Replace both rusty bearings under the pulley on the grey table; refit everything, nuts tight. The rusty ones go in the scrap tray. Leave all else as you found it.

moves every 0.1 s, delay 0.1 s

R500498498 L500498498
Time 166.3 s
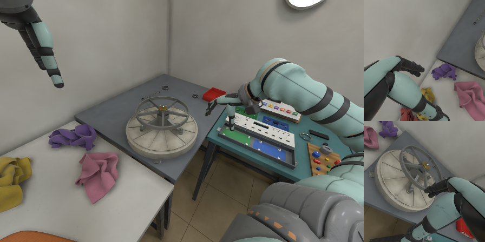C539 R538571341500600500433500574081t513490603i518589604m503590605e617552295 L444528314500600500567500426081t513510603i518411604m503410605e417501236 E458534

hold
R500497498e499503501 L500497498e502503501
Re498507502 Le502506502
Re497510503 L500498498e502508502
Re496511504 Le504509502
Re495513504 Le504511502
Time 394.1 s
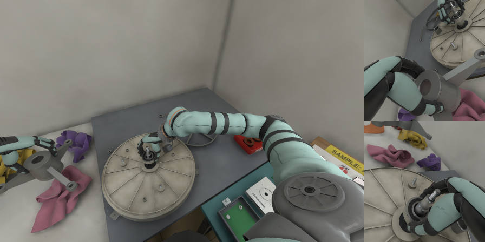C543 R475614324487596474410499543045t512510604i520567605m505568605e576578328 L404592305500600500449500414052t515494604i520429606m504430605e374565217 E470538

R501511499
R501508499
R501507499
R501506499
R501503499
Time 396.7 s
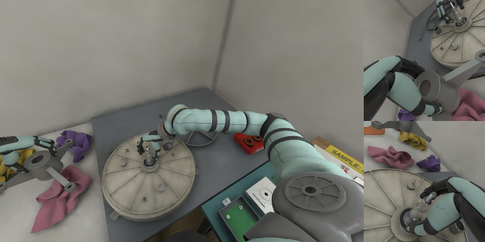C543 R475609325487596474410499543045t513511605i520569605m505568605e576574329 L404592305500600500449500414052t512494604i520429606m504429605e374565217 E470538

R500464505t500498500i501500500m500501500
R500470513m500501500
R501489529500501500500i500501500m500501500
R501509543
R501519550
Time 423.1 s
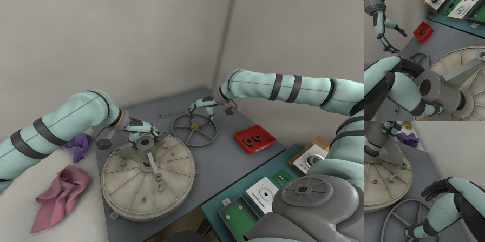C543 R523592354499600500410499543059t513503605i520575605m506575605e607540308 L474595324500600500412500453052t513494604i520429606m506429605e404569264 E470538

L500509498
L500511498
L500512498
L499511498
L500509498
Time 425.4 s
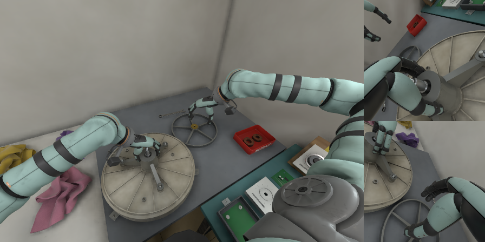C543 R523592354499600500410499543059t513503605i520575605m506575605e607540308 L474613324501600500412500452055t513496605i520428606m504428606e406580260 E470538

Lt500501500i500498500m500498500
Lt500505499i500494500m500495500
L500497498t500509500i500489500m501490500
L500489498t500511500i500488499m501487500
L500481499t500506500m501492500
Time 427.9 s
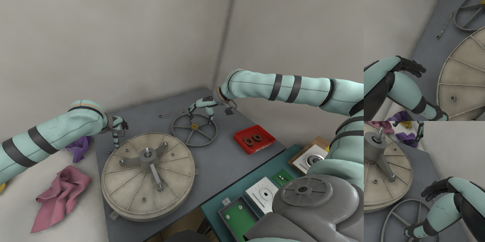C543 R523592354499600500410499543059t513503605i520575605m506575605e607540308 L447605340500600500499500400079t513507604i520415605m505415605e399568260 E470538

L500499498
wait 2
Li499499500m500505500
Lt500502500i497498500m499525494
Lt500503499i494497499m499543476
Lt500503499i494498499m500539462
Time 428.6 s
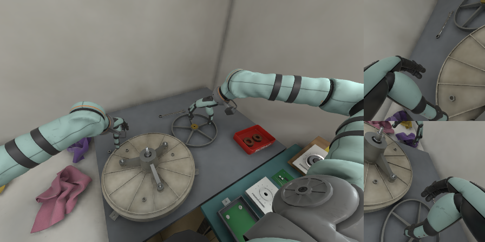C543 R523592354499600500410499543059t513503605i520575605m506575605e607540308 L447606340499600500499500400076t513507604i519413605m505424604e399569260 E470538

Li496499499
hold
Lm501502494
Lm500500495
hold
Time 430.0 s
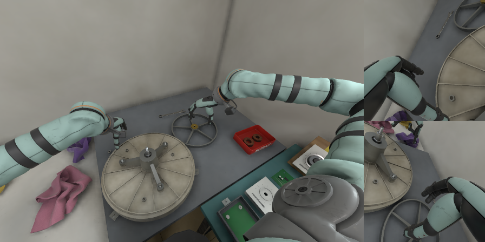C543 R523592354499600500410499543059t513501605i519579606m505566602e607540308 L447606340499600500499500400059t513510603i513414605m505463562e399569260 E470538

Rm501485474
hold
Rm501498494
Rm500499495
Rm500500496
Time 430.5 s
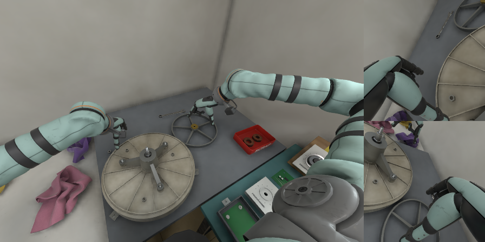C543 R523592354499600500410499543060t512490603i513589604m505536567e607540308 L447606340499600500499500400059t513510603i513414605m505463562e399569260 E470538

hold
hold
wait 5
R492506494500492500500t500507501i500497501 L499506499t500493501i500504501
R484514488500484500500t500510498i500491501 L499515499t501489498i500509497
R477521485500478500500t500513493i500489497 L499521499t500486492i500512491
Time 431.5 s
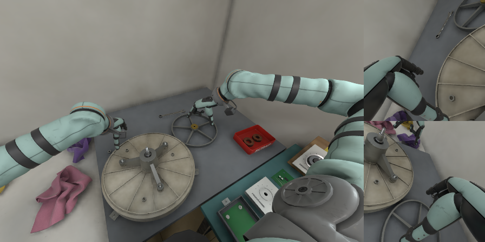C543 R521594353500600500408499538058t513492604i513589604m505536563e607542310 L447607340499600500499500400057t513509603i513415605m505463562e399569260 E470538

R472526482500472500500t500512487i500489491 L498523500t500487487i500509488
R469529479500469500500t500510489i500489487 L498521500t500489489i500508488
R469529478500469500500t500511493i500490490 L499515499t500489494i500509494
R470528479501470500500t501510497i501490495 L499507498t501490497i501510497
R472526480501472500500t501508499i501490499 Lt500495499
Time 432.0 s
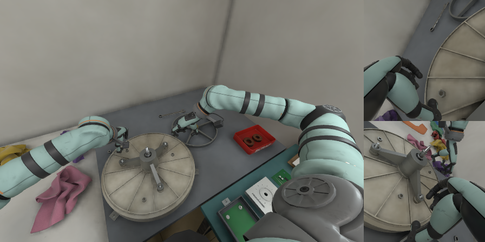C543 R506609343500600500401500487029t513511592i513569593m505536563e596563320 L447619341499600500499500400027t513488591i513433592m505463562e400576258 E470538

R477521483500477500500t501503500i501495500 L500499498i500505500
R483514488500483500500t500501500i500495500 Li501505500
R491507493500491500500i500496500
Rt500501500 Lt500498500i500502500
Rt500503500 Lt501496500
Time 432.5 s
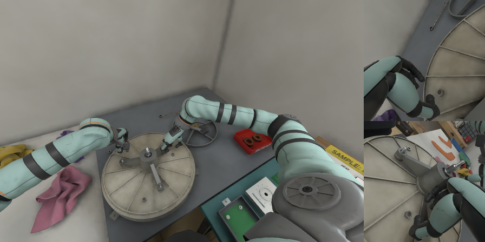C543 R496620336500600500413500450017t514518591i514558592m505536563e583575325 L447620341499600500499500400017t513483590i514443591m505463562e401576258 E470538

Rt500501499i500498499 Lt501498500
R500500499500501500500t500501500i500499500 L500500499t501496499i501505498m500500499
R501508500500506500500t500501499i500498499 L500508499500503499500t500499500i500501500m500500501
R501516500500510500500t501505498i501495498m500500498 L500516499500505499500t500495499i501505499m500500499
R501517500501508500500t500501500i500499500m500501500 L500517499501504500500t500500501i500498501m500500501
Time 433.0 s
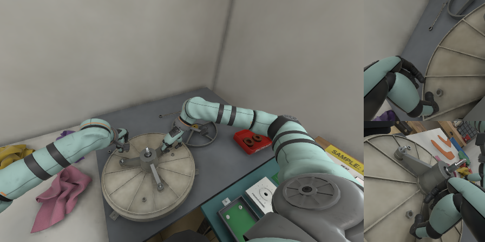C543 R496622336500600500411500454014t514520591i514556591m505536563e583576325 L447621341500600500497500400011t514478590i515446591m505464562e401577258 E470538

R501515499t501501501i500502501 L500515498
R500510498500501500500m500500501 L500511498i499497501
R499506499t500502500i500498500 L500506499t500498500i500503500
R499502499t500505500i500495500 Lt500495500i500505500
Rt500505500 L500500498i501505500
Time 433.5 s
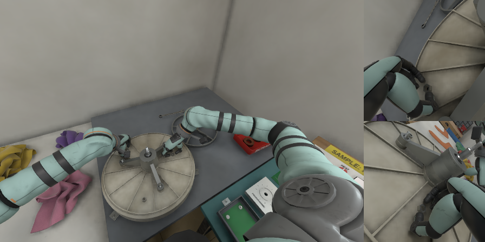C543 R496629337500600500408500461011t515523591i515556591m505537562e584580323 L447629341500600500493500400011t514478591i514444592m505464563e402582257 E470538

Ri500496500 L500499498i501505500
R500499499t500502500i500495500 Lt501498500i501505500
Lt500498500i500505500
Rt500499499i500499499 Lt500500499i500501499m500500499
Rt501503498i501497498m500500498 Lt501497497i501504497m500500498
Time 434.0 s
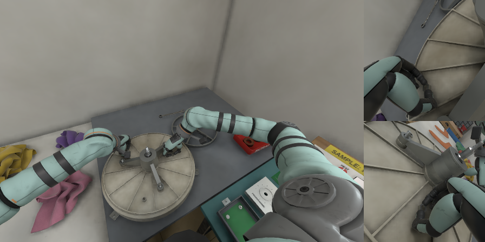C543 R496629337500600500408500461003t514527591i515550592m505536562e584580323 L447629341500600500493500400004t514474591i515451592m505464563e402582257 E470538

Rt501507496i501494496m500500497 Lt501493496i501506496m500500497
Lm500500497
R500498498t500508497i501492497m500500497 Lt501491497i502508497m500500497
R500494498t501508497 L499494499i502508496m500500497
R500489499m500500497 L499489499i501509496
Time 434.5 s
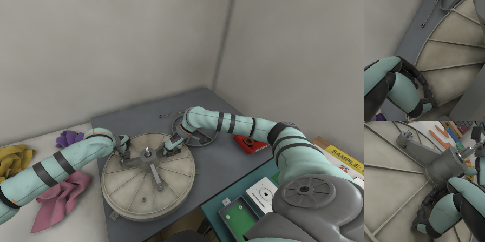C543 R496630337500600500408500461003t515527590i515549591m505536559e584580323 L447630341500600500493500400003t515473590i516452591m505463559e402582256 E470538

R499482499 L500482498m500500497
R499477499 L500477498
R500476498m500500498 L500476499
R500478498 L500478499i502509495m500500498
R500487499t501509497i502492496m500500498 L500486498
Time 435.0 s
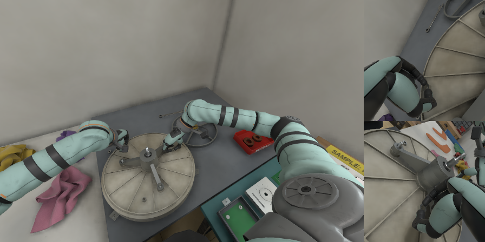C543 R496620337500600500408500460002t515528590i515548591m505536556e585575324 L447621341500600501493501400003t515473591i515452592m505463555e400577257 E470538

hold
Lm500499499
Ri501491495m500501499
hold
hold
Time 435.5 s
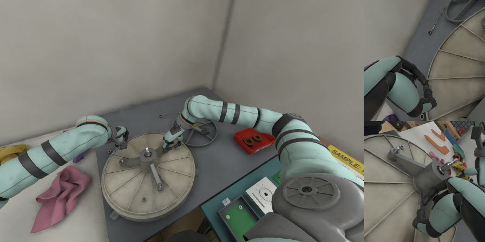C543 R496617337500600500408500460002t515528590i517549592m505537554e585573325 L447617341500600500493500400003t515473591i516452592m505463553e400576258 E470538

hold
R499498498
hold
hold
hold
R499507499
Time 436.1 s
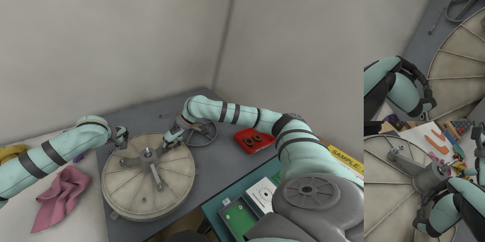C543 R496617337500600500408500460002t515528590i516549592m505537553e585573325 L447617341500600500493500400003t515473591i516452592m505462553e400576258 E470538

R499515499
R500517499
R501517499
R500513498
R500508498
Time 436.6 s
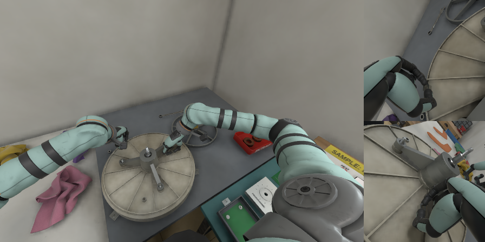C543 R496626337500600500408499460002t515528590i516549592m505537553e584577323 L447617341500600500493500400003t515473591i516452592m505462553e400576258 E470538

R500505498
R499504499t501506498i500493496e498508498
Rt500502499i500497499
Rt500499500i501500500
Rt500499500i501501500
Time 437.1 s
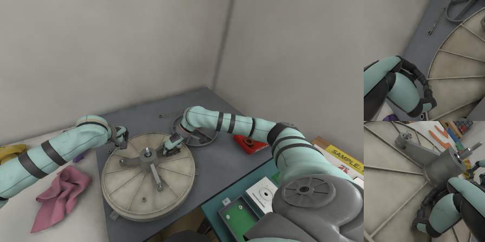C543 R496629337500600500408499461003t515528591i516549592m505537553e584580323 L447617341500600500493500400003t515473591i516452592m505462553e400576258 E470538

Rt500499500i500502500
Rt500498500i500503500
R500497498t499494499i499507499m500500501
R500492498m500499505
R500487499t500498500m500499506
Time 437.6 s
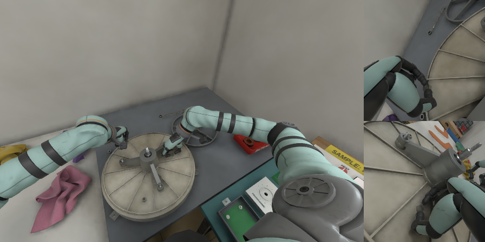C543 R496628336500600500408500460011t514523590i516555592m505537554e584580323 L447617341500600500493500400003t515473591i516452592m505462553e400576258 E470538

R500485499i499501500m500499506
R499485499m500500504
R499485499m500500503
R500486498
R500491498
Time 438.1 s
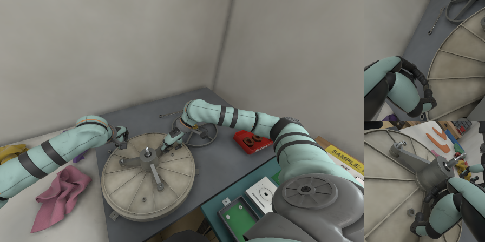C543 R496621337500600500408500461012t515522590i515557592m505536562e585576324 L447617341500600500493500400003t515473591i516452592m505462553e400576258 E470538

R500496499
hold
hold
R499508498
R499517497500499500500
R499517498500498500500
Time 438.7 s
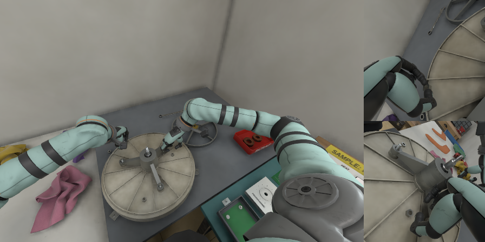C543 R496621337500600500408500461012t515522590i515557592m505536562e585576324 L447617341500600501493501400003t515473591i516452592m505462553e400576258 E470538

R499514499
R500511498
R500507498t500502500i500497500
Rt500505500i500495500
Ri500495500
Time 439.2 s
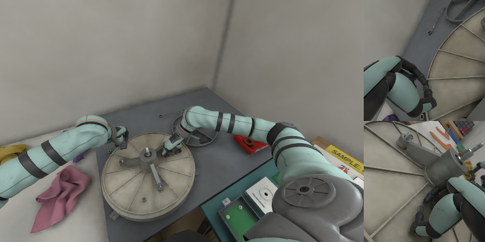C543 R496629336500600500409499459011t515523590i515556591m505536562e584581323 L447617341500600500493500400003t515473591i516452592m505462553e400576258 E470538

Ri500495500
Ri500495500
Rt500501500i501495500 Lt501492497i501509494
Rt500499499i500499499 L500498499
Rt501502498i501497498m500500499
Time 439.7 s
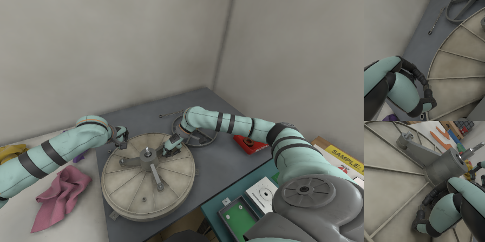C543 R496629336500600500409500459004t514527591i515549592m505536562e584581323 L447617341500600501493501400003t515473591i516452592m505462553e400576258 E470538

Rt501506497i501495497m500500497
Rt501507497i501494497
Rt501508497i501493497m500500497
R499494498m500500497
R499489498i501492497
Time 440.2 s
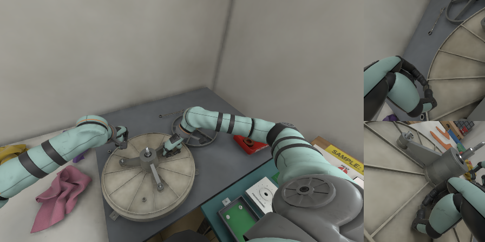C543 R496630336500600500409500459003t515527590i515549591m505536559e584581323 L447617341500600500493500400004t515474591i515452592m505462553e400576258 E470538

R500482499m500500497
R500477499t501509496
R500476499
R500478499m500501498
R499487499
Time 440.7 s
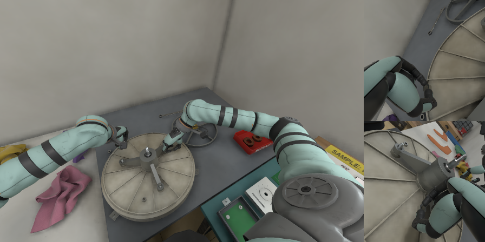C543 R496620336500600500409500459003t515527590i515549592m505536555e584575324 L447617341500600500493500400004t515474591i515452592m505462553e400576258 E470538

hold
hold
R494498507500496500500 L500498495500493500500
R487496515500492500500 L500498491500486500500
R483496519500490500500 L500498489500480500500
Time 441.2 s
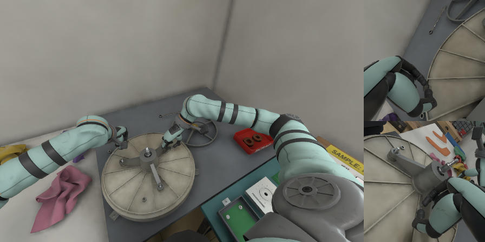C543 R494617338500600500410500457003t515527590i515549592m505537554e583574326 L447617340500600500498500400004t515474591i515452592m505462553e400576258 E470538

R483497519501490500500 L500498487500475500500
R488502513501493500500 L500498485500472500500e508499507
R494505506501497500500t500508497i502492495m500501499 L501497484500471500500
R498504501 L502496484500471501500
L502497484499471501500
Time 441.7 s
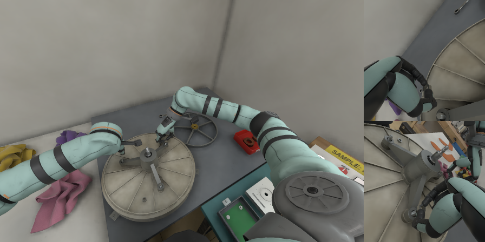C543 R488618346500600500417500444003t515527590i515549592m505538553e571576330 L447617333500600501544500410004t515474591i515452592m505462553e403576260 E470538

L501498484499471500500
L501498485500472500500
L501498487500476500500
L500499489499480500500e507481511
L500503492499487500500e504481509
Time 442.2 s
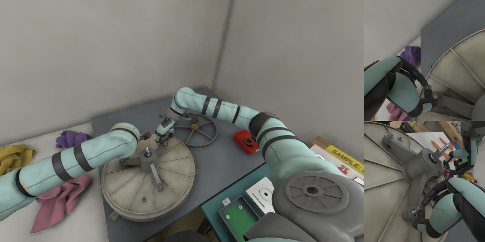C543 R487619347500600500417500444003t515527590i516549592m505538553e570576330 L448616326500600501583501444004t515474591i515452592m505462553e409575265 E470538

L500505495500493500500e503491505
L500504497500497500500e502498502
hold
hold
Lt499492496i502509494
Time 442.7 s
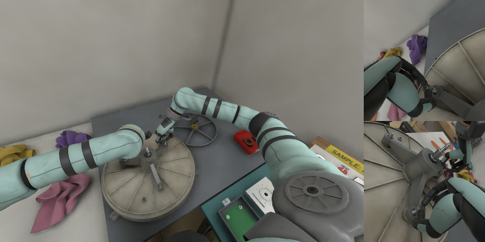C543 R487619347500600500417500444003t515527590i516549592m505538553e570576330 L448619324499600500590501456004t515474591i515452592m505462553e410570267 E470538

hold
hold
hold
hold
hold
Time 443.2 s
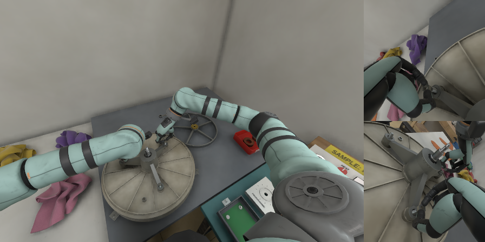C543 R487619347500600500417500444003t515527590i516549592m505538553e570576330 L448619324500600500590500456004t513474591i516452592m505462553e410570267 E470538

R499500499 L500500499
R499501499 L500502499
R499502499 L500502499
R499502499 L499502499
R500502499 L499501499
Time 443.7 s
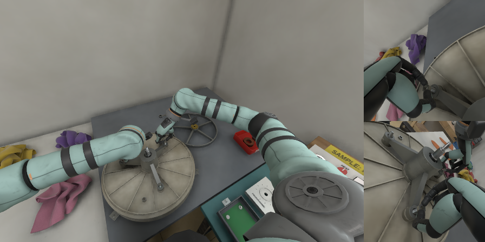C543 R487620347500600500417500444003t515527590i516549592m505538553e570577330 L448620324500600500590500456004t513474591i516452592m505462553e411571267 E470538

R500502499 L500501499
R500502498t502508497i501491495 L500501499t502492497
R500501498t502506497i501493496 L500501498
Rt500502499i500498499 L500502498
R499499499500499500500t499500500i500501500 L500503498t501494498i501507496
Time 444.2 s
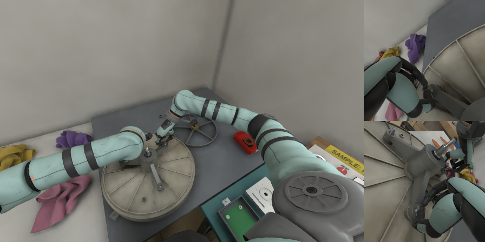C543 R487622347500600500417500444004t515527591i516548592m505538553e570578329 L448621324500600500590500456003t514474590i516453591m505462553e411572267 E470538

Rt499499500i500502500 Lt500498499i500502499
Rt500498500i500503500 L500500498500499500500t500501500i500499501
Rt500497500i500503500 Li500498501
Rt499495501i499506500m500499501 Lt500502499i500498500
Rt500496500m500499504 Lt500503500i500498500
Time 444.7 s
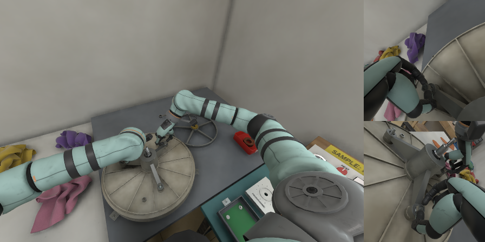C543 R487622347500600500417500444007t515525591i516551592m505538553e570578329 L448622324500600500590500457005t514475591i516451591m505462553e411572267 E470538

Rt500499500i499503500m500500505 Lt499504500i499494500m500500501
Ri499501500m500500505 Lt500502500i499493500m500501505
Rm500500505 Lt501500500i499495500m500500505
Rm500499504 L499499499i499498500m500500505
Rm500499503 Lm500500505
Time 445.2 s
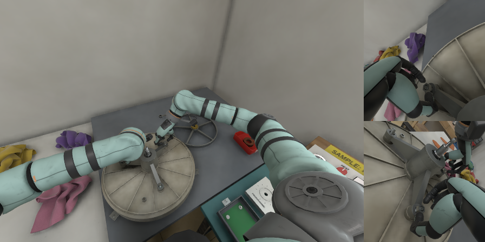C543 R487622347500600500417500444012t514522591i515556592m505537559e569578329 L448622324500600500590500456012t514478590i515444591m505463557e411572267 E470538

L500498498500501500500
R500499498500498500500m500500501 L500499498500506500500
R501500498500497500500t500503500i500497500 L499500498500509500500t500497500i500502500m500500501
R500500498500498500500t500505500i500495500 L499499498500506500500t500495500i500504500
R499499499500499500500i500495500 Li500504500
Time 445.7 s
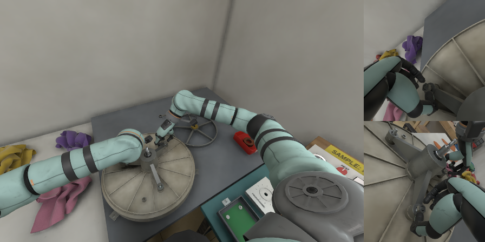C543 R487622347500600500419500442011t515523591i515555592m505536562e569578329 L448623324499600500586500450011t514477590i514444591m505463562e410574266 E470538

Ri501495500 Li500504500
Rt500497500i501495500 L500499499t500503500i501505501
Rt500497499i501495500
Rt500500499i500498499 Li501505500
Rt500505498i500496497m500500498 Lt500499499i500502498
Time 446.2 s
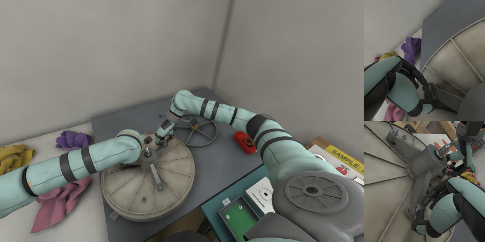C543 R487622347499600500419499441006t515524591i516549593m505536562e569578329 L448623324499600500586500448006t514476591i515450592m505463562e410574266 E470538

R501499499500504500500t501509497i501493495m500500497 L501498498500504500500t501494498i501504497m500500498
R502499499500525500500t501509496i502493495 L501499499500524499500t501491496i501507495m500500497
R502499499501547499500t501509496i502491495m500500497 L500499499500545499500t501492497
R502499499501557500500t501508497 L500498499501554500500t501492497i502509496m500500497
R502498498501559501500m500500497e521498492 L500498499501557500500e466495472
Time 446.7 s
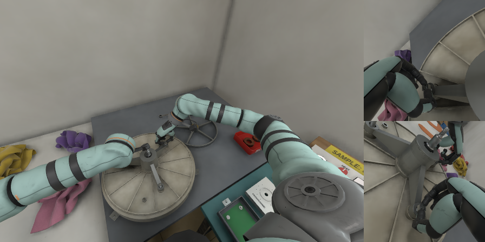C543 R488623347501600500403501474003t514527590i516548591m505537559e576577327 L448623324500600499562499422004t515473590i515452591m505463559e403577260 E470538

R501498498500558501500 L500498499501557499500i501509495m500500497
R501498498500558501500 L501498499501556499500t501492497i500510495
R501498497501559501500m500500498 L501498499500556499500
R501498497502559501500t502506498i501493497 L500498499500556499500t501494498i501507496m500500498
R501497497502559500500t501502499i500498499m500500499 L500498499501556499500t501498499i498503499m500499500
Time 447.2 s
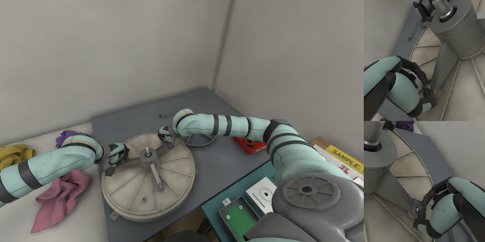C543 R489623347501600499434501576002t514528590i517548591m505537556e578580325 L448623325499600499460499408002t514472590i519452592m505463556e390572249 E470538

R500497497501555500500t500499500i499500500m500500501 L501498500501552499500t501501500i498499500m500500501
R499497498502533500500t500498500i500501500 L501498499501532498500t501502500i499499500
R499497499502507499500t500498500i500501499 L500498499501507499500t500502500i500498500
R500499498500479499500t500497500i500502499 L499498499500478501500t499503500i499498499
R500499499499456500500t500495501i499506500m500500501 L499499498499456501500t499504500i499496499e488490489
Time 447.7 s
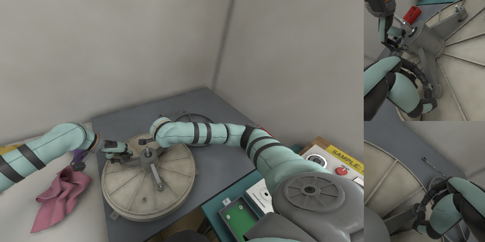C543 R489622347500600500501500600005t514526590i517550592m505537556e563587327 L449623325501600500411501455005t515474590i517450592m505463556e393572252 E470538

R500498499500447500500t500497500i499507500m500500504 L501499497500448500500t500502499i499496499e493501490
R500498499501446501500t501500500i498505500m500500505 L501498497501447500500t500500499e501514496
R499498500500444501500i499501500m500500504 L499498499501445500500t500499500i499497500m500500502
R498498501499442500500m500500503 L498499500500442500500m500500504
R498498501499442501500 L499499499500441500500t500500501m500500504
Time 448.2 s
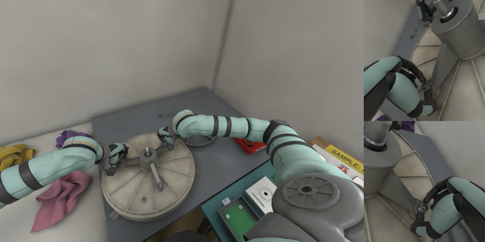C543 R488623347501600500419501559011t514523590i515557591m505536560e580579325 L448623325500600500485499401010t514477589i516445591m505463557e391574250 E470538

R499498500499442502500e488498506 L500498498500441501500t500500501i499501500m500500504
R499497500500442502500t500504500i500495500 L501498498500442502500t501496501i500505500
R498496498500442501500 L501498497500443502500
R498497497500459501500i500495500 L500497498500460502500t500496500i500505500
R498498498499484500500t500502500i500495500 L500498498500484501500i501505500
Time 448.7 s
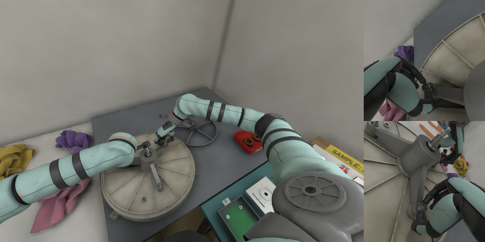C543 R488623347500600500412500453006t514526590i515552592m505536562e572576329 L448623324501600500582499443006t515474591i515447591m505463562e408577264 E470538

R499498498500497499500t500499500i501495500 Lt500503500
Ri500498499 Lt500502500i500501500
R500498499500518500500t501504498i501496497m500500498 L499499499499517500500t500498498i500503498m500500499
R501499500500542500500t501508496i501494495m500500497 L500499499499541500500t501493497i501506496m500500497
R502499499501555500500t501509496 L500498499500555500500t501491496i502508495e465507471
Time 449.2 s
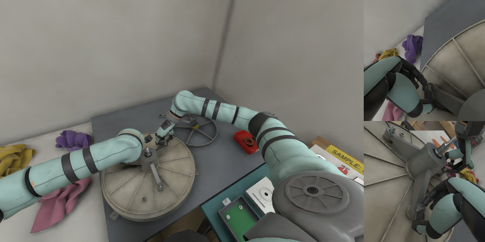C543 R487622347500600500413500450004t514526590i515549591m505536562e572576329 L448623324500600500584500446005t514475590i515451591m505463562e410577264 E470538

R502498498501558500500t501509497i502492496m500500497e523494492 L500498499501559500500m500500497
R501497498501558501500t501508497 L500498499501559500500t500492497i501509496m500500497
R500497498501559501500m500500497 L501498499501559499500
R500498498501558501500i501491496 L500498499500558499500m500500497
R500497498501557501500m500500498 L500498499500557499500t501493497
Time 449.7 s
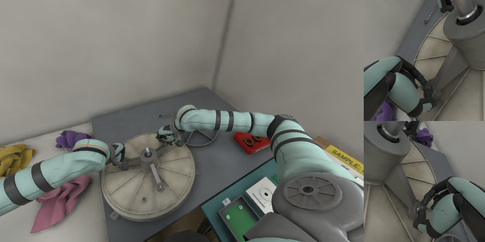C543 R488623347501600500415501553002t514528590i517549591m506537557e581576326 L448623325499600499492499400003t515473590i515451591m506463557e392576250 E470538

R500497498501557501500t501503498i500496498m500500499 L500498499501556499500t501497498i501504498m500500499
R500497498501557500500t500500499i499500500m500500501 L500498500501555498500t500501500i500499500m500500502
R500497498502543499500t500499500i499501500 L500497500500543498500t500501500i500498500m500500502
R499497498502519499500t500499500i500502500 L500497499500520498500t499502500
R500498499501492499500t500498500i500502499 L501498498500492499500t499502500i499498500
